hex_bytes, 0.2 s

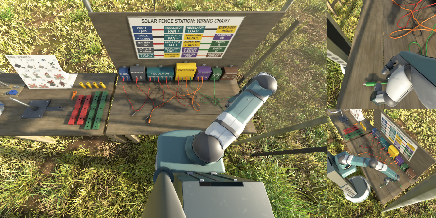R 556 787 374, 18 74 -65, -84 46 29, 16, tips 17 25 106, 17 69 107, 7 43 74. Base. Head 0 64. Camera 896, 0 90 44, 100 0 0

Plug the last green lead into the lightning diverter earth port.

77886E8337BC6483E9D56800800800800800800800800800800800800800800
